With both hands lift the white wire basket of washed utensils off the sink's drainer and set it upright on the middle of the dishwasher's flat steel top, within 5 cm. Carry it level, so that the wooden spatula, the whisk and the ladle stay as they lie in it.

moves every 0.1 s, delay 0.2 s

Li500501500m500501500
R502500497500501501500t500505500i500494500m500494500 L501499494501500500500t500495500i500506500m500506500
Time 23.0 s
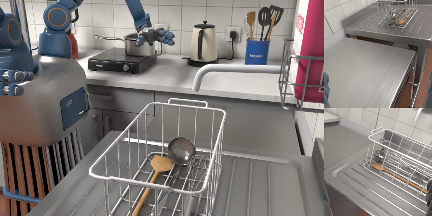C522 R420555430597512521522483404114t500428616i515570617m485570617e359485462 L494561588526517405404510475114t500572616i515429617m485429617e441485642

R505500492500503501500t500511500i500488500m500488500 L502498484502499501500t500488500i500512500m500512500
R511500485500505502500t500511500i500489500m500489500 L504497470503498502500t500488500i500511500m500511500
R516501477501507504500t500510499i500490499m500490499 L505496456505497503500t500490499i500511499m500511499
R518501474501509505500t500510499i500490499m500490499 L507496449507496505500t500490499i500511499m500511499
R519501473501510505500t500511500i500489500m500489500 L507496447507496506500t500489500i500511500m500511500
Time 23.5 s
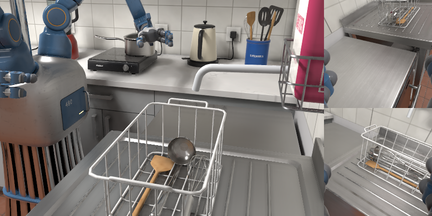C522 R425555423598515514516484403095t500440616i515558618m485558618e361485462 L496560575528522407404509473095t500560616i515442618m485442618e441482637

R519501473501510506500t500511500i500488500m500488500 L507496447507496507500t500488500i500512500m500512500
R519500473501509506500t500512500i500488500m500488500 L508497447507495508500t500488500i500512500m500512500
R519500473502509506500t500511500i500488500m500488500 L508497447508495509500t500488500i500512500m500512500
R520501473502509507500t500506500i500496500m500496500 L508498447508495510500t500497500i500502500m500502500
R520501474502509508500t500507499i500494499m500494499 L508498447507494510500t500489498i500509499m500509499
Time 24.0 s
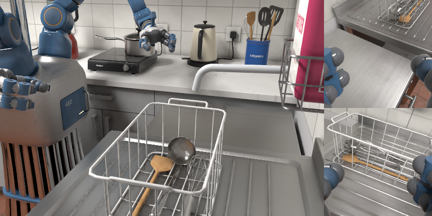C522 R435555410597524499502487401067t500454616i515544618m485544618e364486461 L500559549531537412406500467066t500546616i515457617m485457617e443479627

R520501475502509508500t500502500i500497500m500497500 L508499447507493510500t500496500i500504500m500504500
R520501475501508508500t500504499 L507499447506492510500t500493499i500506499m500506499
R520502474501508508500t500513497i500490498m500490498 L506500446506491509500t500485496i500513497m500513497
R520501474502509508500t500502500i500498500m500498500 L506500446505490508500t500501500i500500501m500500501
R521501475502509508500t500506499i500494499m500494499 L505500446504489506500t500504501i500498501m500498501
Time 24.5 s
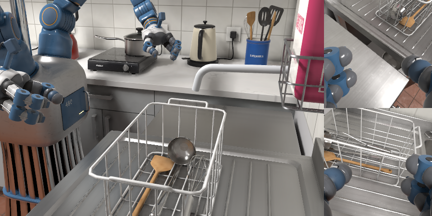C522 R446556395591539485488490401054t500461616i515538617m485538617e370488459 L504558519532554422412487455049t500536615i515465617m485465617e447480610

R521502476500509507500t500496501i500502501m500502501 L504501448504488505500i500495501m500495501
R521503476500509506500 L503500448503488503500
R520503476500509505500 L503501448501487501500
R521503476500509504500 L502500446500486499500i500499500m500499500
R522504476499509504500i500501500m500501500 L500499445500485497500
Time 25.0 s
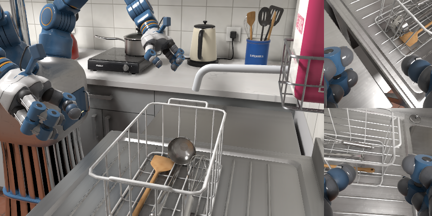C522 R458557381582551472473490404048t500464615i515535617m485535617e380493457 L505559490541563434425483436050t500537616i515465617m485465617e449485586

R522504476498510503500 L500500445499483496500
R521504478498510502500 L499500448498484495500
R519504480499509501500 L498501454498486495500
R515503485499507500500 L499501466498489496500
R510501491499504500500 L499500478498493497500
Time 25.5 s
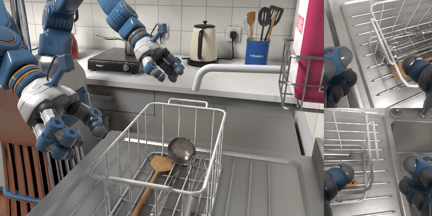C522 R470560368572554457457487411050t500463616i515536618m485536618e394502455 L505560461561560448445485418051t500538616i515464617m485464617e435497553

R505500496499502500500 L500499489499496498500
hold
R500500500
hold
hold
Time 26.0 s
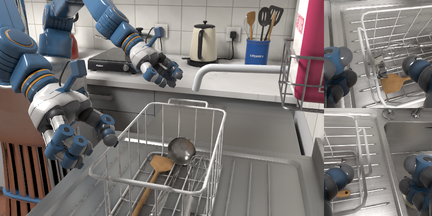C522 R474561364570554453452486413050t500463616i515536618m485536618e400508454 L504561452568557453453485413051t500538616i515464617m485464617e432508543

R503507500t500504500i500495500m500495500 L504507499t500495500i500505500m500505500
R508515499 L508516499
R512523498t500504500i500495500m500495500 L513524498t500495500
R514527497500501500500t500504500i500495500m500495500 L515527497t500495500i500505500m500505500
R514528497t500504500i500495500m500495500 L515528497t500495500i500505500m500505500
R513526497t500504500i500495500m500495500 L514525497t500495500i500505500m500505500
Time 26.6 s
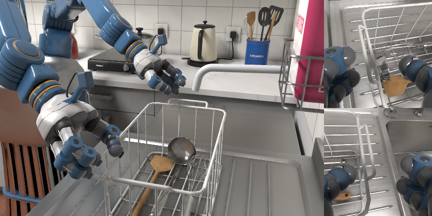C522 R477567364570554453453486413043t500466616i515532618m485532618e402514453 L508567451568557453453485413043t500533616i515468617m485468617e434514542

R510521496t500504500i500495500m500495500 L511521497t500495500i500505500m500505500
R507515496t500504501i500494500m500494500 L507515496t500495500i500505500m500505500
R504509496t500504501i500494500m500494500 L504509497t500495500i500505500m500505500
R502505497t500505500i500494500m500494500 L502506498t500495500i500505500m500505500
R501504498t500506500i500494500m500494500 L501503499t500495500i500505500m500505500
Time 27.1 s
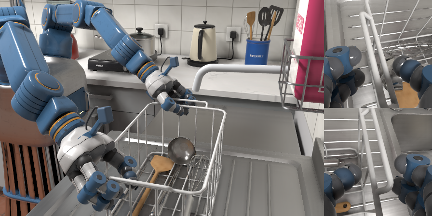C522 R484580361569554452452486414030t500472616i515525618m485525618e408532452 L515580449568557453453485413028t500526616i515475617m485475617e439534539

Rt500506500i500494500m500494500 Lt500495500i500505500m500505500
Rt500506500i500494500m500494500 Lt500495500i500505500m500505500
R500503499t500500499i500494499m500494499 Lt500495500i500505500m500505500
Rt500499499i500492502m500492502 Lt500495500i500506500m500506500
Ri500493502m500493502 Lt500495500i500506500m500506500
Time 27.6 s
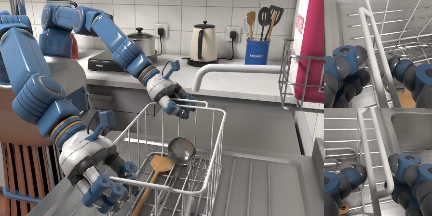C522 R484581361569555452452486414017t500478617i515518618m485518618e409533452 L515581449568557453453485413017t500520616i515481618m485481618e439536539

Ri500492500m500492500 Lt500495500i500507503m500507503
Ri500492498m500492498 Lt500499500i500507502m500507502
Rt500506498i500494497m500494497 Lt500500499i500508499m500508499
Rt500513493i500490493m500490493 Lt500496498i500506497m500506497
Rt500520488i500484488m500485488 Lt500489494i500509495m500509495
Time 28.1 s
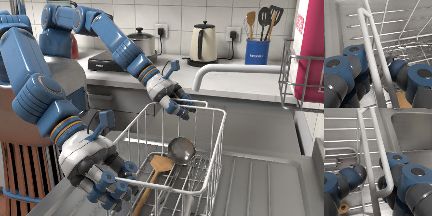C522 R484581361569555452452486414010t500476616i515509620m485509620e409533452 L515581449568557453453485413005t500515617i515488621m485488621e439536539

Rt500520487i500484488m500486489 Lt500481487i500515490m500514490
Ri501487491m500489492 Lt500477482i500519487m500519487
Ri501489493 Li500519487m500519487
Lt500479483
Rm500488491
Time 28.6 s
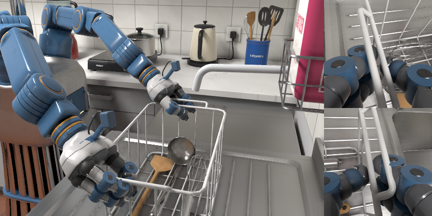C522 R484581361569555453452486413000t500481614i514504616m485502615e409533452 L515582449568557453453485413000t500513616i515491619m485491619e439536539

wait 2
R499497497 L500494500
R499491497 L500488500
R500482497 L500480500499501500500
R500475498i503489492 L499475501
R499477499 L499477502
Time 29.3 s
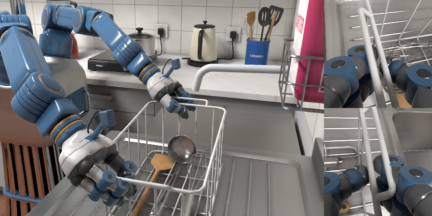C522 R484579361569556454453487413000t500481614i514504617m485502615e409533452 L515579449568557454453485413000t500513615i515491619m485491619e439535539

R498484499498501500500 L499483501
R499491498 L500491500
R499495498i503490494
hold
hold
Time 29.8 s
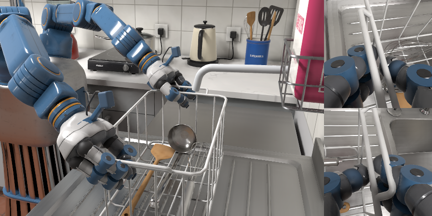C522 R484572361569555454453486413000t500481614i514504617m485502615e409528452 L515572449568557454453485413000t500513615i515491619m485491619e439530540

R501496504m500487490 L501495507500501501500
R504496511499501500500 L504495514
R507495521 L509495524
R510496530 L511496533e504461516
R514496539 L514496542
R516496547 L517496550
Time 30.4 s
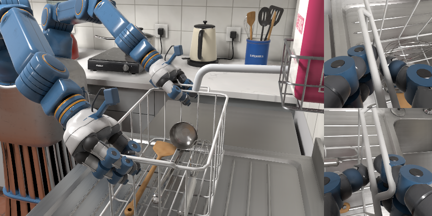C522 R487572368569556454453487413000t500481614i514505617m485502615e409517456 L518572456567558453453485413000t500513615i515491619m485491619e441518545

R518496551 L519496554
R519497552 L519497555
R519497550 L519498553
R519495549 L519497552e487489497
R520495550 L519496553e497491503
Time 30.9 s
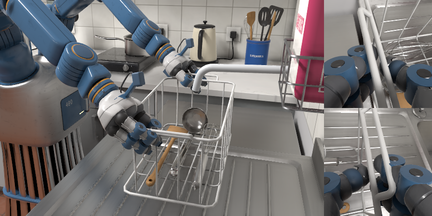C522 R496572392569556453452487413000t500481614i514505617m485502615e403506457 L527572480567558453452485413000t500513615i515491619m485491619e440504551

R521495551 L521496554e505492509
R521496550 L521498553e511494514
R521497549i504489493m499487489 L521499552e515494519
R521497549 L521498552e518495521
R521496549 L522498553e519496523
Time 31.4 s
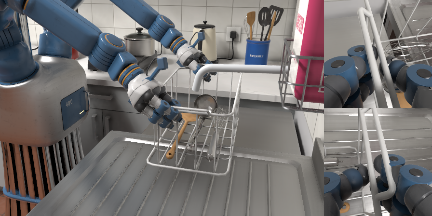C522 R508572420569556454452487413000t500481614i514505617m485502615e404504459 L539572507567558453452485413000t500513615i515491619m485491619e439501553

R522497550 L522498553e520498525
R522498549 L522498552e520500526
R522498548 L522499551e521503526
R522499548 L523500551e521505527
R522501548498501500500 L523502551e522509527
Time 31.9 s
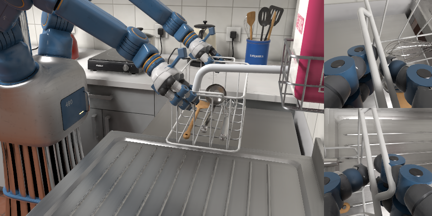C522 R520572447569556454453487413000t500481614i515505617m484502615e415504466 L551572535567558453453485413000t500513615i515491619m485491619e449500564

R523505547 L523506550e522514527
R522511545 L523512549e523520527
R520518542 L521519545
R515526531 L515527534
R509532518i504490494m499486489 L509532521
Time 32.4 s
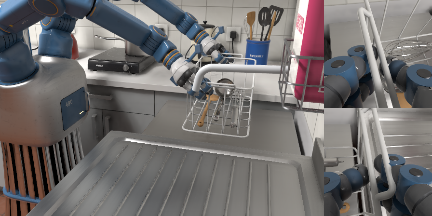C522 R533576473569556454453486413000t500481614i515505618m484502615e429511478 L564576561567558453453485413000t500513615i515491619m485491619e461507578

R503530507e511526505 L504530510499500499500t500478482i500518488m500518488
R499525500498501498500e506520501 L500525503
R498517498i504489492e504512502 L498517501
R499509498e502508501 L499510502
R499506498 L499506501
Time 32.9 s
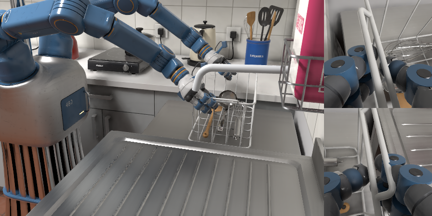C522 R538592483569556453452486413000t500481614i515506618m484501615e438524484 L570592571567557453453485413000t500513615i515491619m485491619e468520584

R498506497i504491495m500486488 L499505500
R498507497i503493496 L499504500
L499503500500501500500
Ri503491494
hold
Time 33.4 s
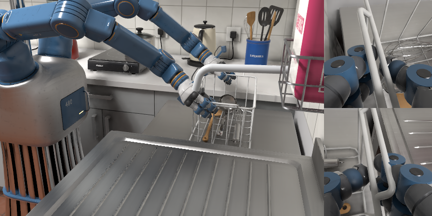C522 R539595484569555454452487413000t500481614i516505618m485502615e439526484 L570595571568557453453485413000t500513615i515491620m485491619e469522585

R498506497t500514491i502493496m499489491 Lt500483487i500514491m500514491
R498505497t500505497i501498499m500496497 L499502500t500494496i500505497m500505497
R498503497t500499500i500501499m500501499 L499500500t500501500i500499499m500499499
Rt500499500i500504499m500504499 Lt500501500i500498497m500496499
Rt500499500i500504498m500503498 L499500500t500501500i500497498m500497498
R498503498t500498500i500506500m500504499 Lt500502499i500494500m500495499
Rt500494500i500509500m500509500 Lt500505499i500492499m500493499
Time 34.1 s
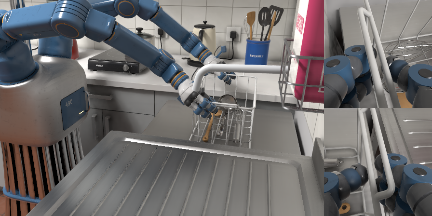C522 R538595484569555453452486413004t500478615i515506616m485504615e439526484 L569595572567557453452485413003t500515616i515489618m485489619e469522585

Rt500486501i500518502m500519503 Lt500512499i500488500m500488500
R499502498t500479500i500524502m500527504 L500498499t500517500i500484500m500484500
R499499499t500479500i500524501m500527503 L500495499t500518500i500482500m500482500
R498493499t500481500i500524500m500525501 L499491499t500518500i500480500m500480500
R496482500t500490501m500519501 L497481500t500517500i500481500m500480500
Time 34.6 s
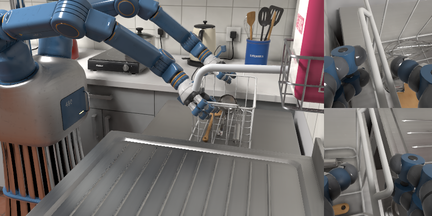C522 R538594483568555452451486414044t500460615i515528618m485526617e439525485 L569595572567557453452485414034t500530616i515474617m485474617e469522585

R493471502t500496500i500511500m500512500 L494470502i500486500e492477497
R485462505t500501500i500506500m500507500 L485462505t500507500e486466495
R477457507t500502500 L476458507e480457496
R470457508t500502500 L469458508
R466461510 L466462510
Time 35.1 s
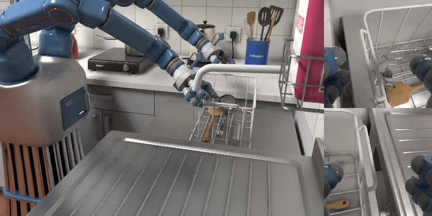C522 R532578485569554452451486414070t500452616i515545618m485544618e433512482 L563578573567557453452485414068t500546616i515456618m485455617e463506584

R471469509 L471470509500500500500
R479479507 L478479506
R489490503 L489490503
L497497500
R500500500
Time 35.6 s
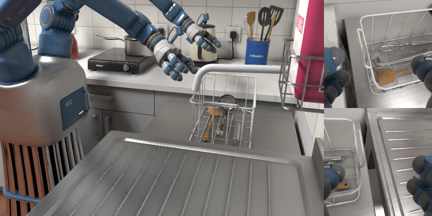C522 R519564489569554452452486414070t500453616i515545618m485545617e423498480 L550564577568556453452485413069t500547616i515455617m485455617e453490586

hold
R499499501
hold
R499499501 L500499501
hold
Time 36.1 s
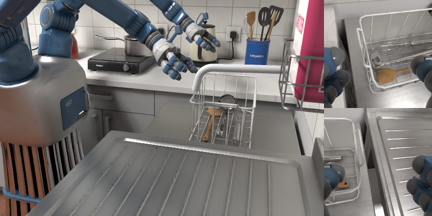C522 R519564489569554452451486414070t500453616i515545618m485545617e423497480 L550564577567557453452485413069t500547616i515455617m485455617e452489586

hold
L499499500
R500499500
hold
hold
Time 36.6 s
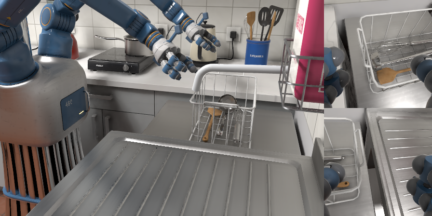C522 R519564489569554452451485414070t500453616i515545618m485545617e423497481 L550564577567557453452485413069t500547616i515455617m485455617e452489586

hold
hold
hold
hold
hold
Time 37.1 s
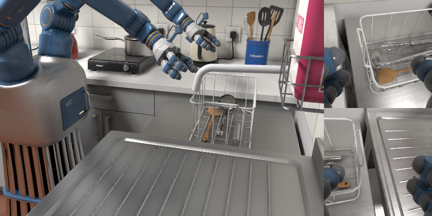C522 R519564489569554452451485414070t500453616i515545618m485545617e423497481 L550564577567557453452485413069t500547616i515455617m485455617e452489586

done
